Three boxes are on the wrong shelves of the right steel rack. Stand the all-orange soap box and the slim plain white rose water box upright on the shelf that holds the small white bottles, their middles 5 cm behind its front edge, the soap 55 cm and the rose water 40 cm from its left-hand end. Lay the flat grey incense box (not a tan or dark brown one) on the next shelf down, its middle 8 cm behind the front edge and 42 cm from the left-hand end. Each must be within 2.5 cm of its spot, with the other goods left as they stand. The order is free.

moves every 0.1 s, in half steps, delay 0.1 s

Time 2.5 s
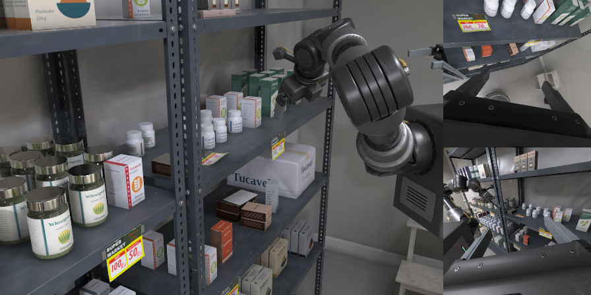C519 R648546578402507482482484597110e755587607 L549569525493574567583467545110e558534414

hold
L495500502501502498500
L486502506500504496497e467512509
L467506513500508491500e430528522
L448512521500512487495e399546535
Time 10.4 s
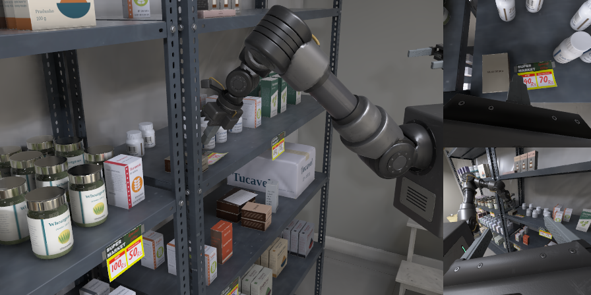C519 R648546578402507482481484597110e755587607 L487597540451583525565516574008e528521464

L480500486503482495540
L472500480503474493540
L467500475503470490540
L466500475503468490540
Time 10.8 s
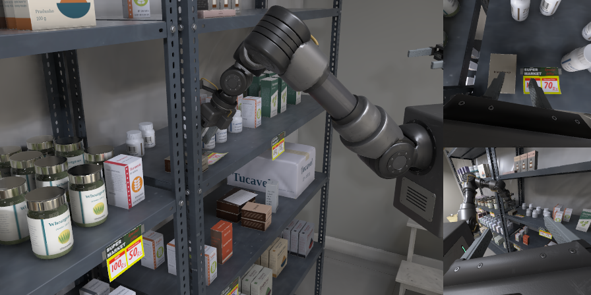C519 R648546578402507482482484597110e755587607 L483597537452585520555512583058e528521465

L466502475504470491539
L470502479503474493500
L475500483503478493500
L483498490503484495500
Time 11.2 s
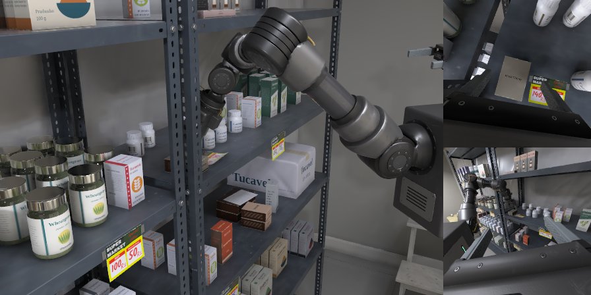C519 R648546578402507482482484597110e755587607 L476597532454588512537506593104e527522467

L490500493501490498500
hold
L500500500500498500500
hold
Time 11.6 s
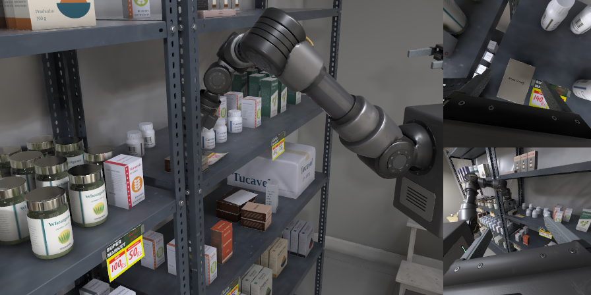C519 R648546578402507482482484597110e755587607 L475597531455589511532505595104e527522468

hold
hold
L498508499
L497518501
L495534502
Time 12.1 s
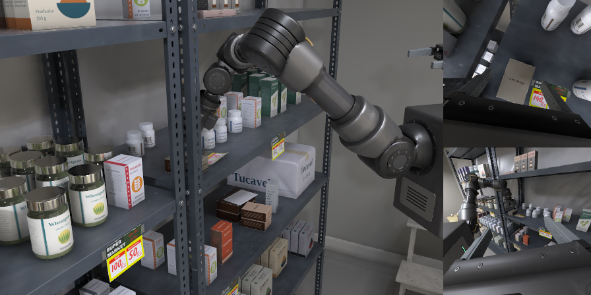C519 R648546578402507482482484597110e755587607 L474598531455589511532505595104e526522468

L491544505
L489548504498500499500
L492542503
L495530502
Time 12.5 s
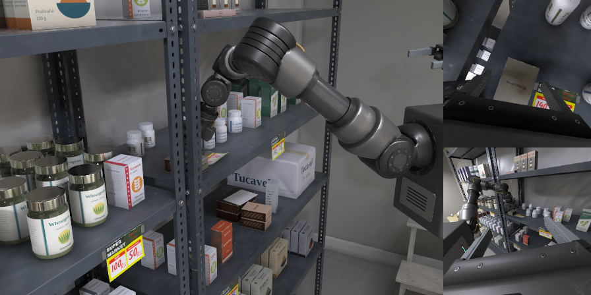C519 R648546578402507482482484597110e755587607 L472608532455589510532506595104e522527470

L499516502
L500506500
hold
L501500498
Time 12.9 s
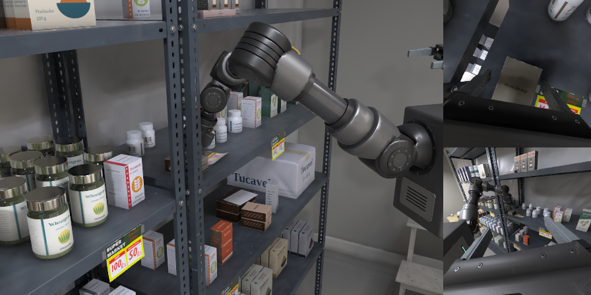C519 R648546578402507482482484597110e755587607 L472610532455589510532506595104e520528470

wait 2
L500500500500500500460
L500500500500500500460
L500500500500500500460
L500498500500500500460
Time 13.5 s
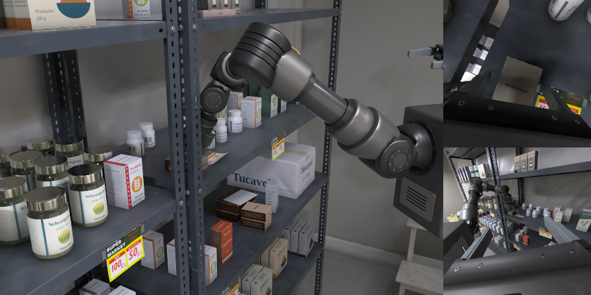C519 R648546578402507482482484597110e755587607 L472610532455589510532505595090e520528470

L500500500500500500460
L500500500500500500490
L500496500500500500490
L500488500500500500490
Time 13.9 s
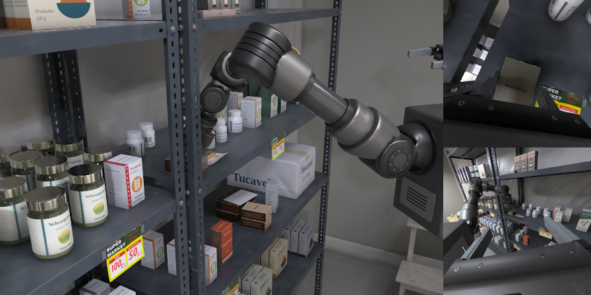C519 R648546578402507482482484597110e755587607 L472610532455589510532505595070e520528470

L500478500500500500490
L503476499
L503480499
hold
